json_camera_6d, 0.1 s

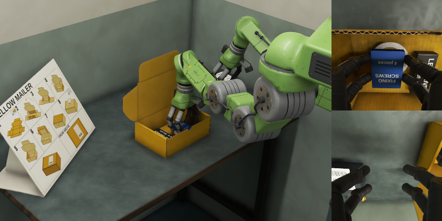R 214 -114 2028, -27 69 67, -70 34 -63, 54, tips 19 -35 147, 18 35 147, -18 35 147, -18 -35 146. L 64 57 1966, -3 86 50, -71 34 -62, 51, tips 18 35 147, 18 -33 146, -18 -33 146, -18 34 147. Base. Camera 1876, 3 -86 -50
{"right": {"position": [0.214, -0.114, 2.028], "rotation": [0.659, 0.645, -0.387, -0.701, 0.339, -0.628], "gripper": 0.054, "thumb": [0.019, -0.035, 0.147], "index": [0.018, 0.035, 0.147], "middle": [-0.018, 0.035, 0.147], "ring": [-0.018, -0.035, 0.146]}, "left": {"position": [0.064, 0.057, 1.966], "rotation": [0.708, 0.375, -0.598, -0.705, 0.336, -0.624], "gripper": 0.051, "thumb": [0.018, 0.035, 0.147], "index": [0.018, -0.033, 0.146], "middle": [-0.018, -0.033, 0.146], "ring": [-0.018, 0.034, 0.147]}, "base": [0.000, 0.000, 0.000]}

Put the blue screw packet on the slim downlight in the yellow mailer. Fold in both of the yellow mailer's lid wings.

{"right": {"position": [0.214, -0.114, 2.028], "rotation": [0.659, 0.645, -0.387, -0.701, 0.338, -0.628], "gripper": 0.055, "thumb": [0.019, -0.035, 0.147], "index": [0.018, 0.035, 0.147], "middle": [-0.018, 0.035, 0.147], "ring": [-0.018, -0.036, 0.146]}, "left": {"position": [0.067, 0.039, 1.953], "rotation": [0.708, 0.375, -0.598, -0.705, 0.337, -0.624], "gripper": 0.053, "thumb": [0.018, 0.037, 0.147], "index": [0.018, -0.034, 0.146], "middle": [-0.018, -0.034, 0.146], "ring": [-0.018, 0.035, 0.147]}, "base": [0.000, 0.000, 0.000]}
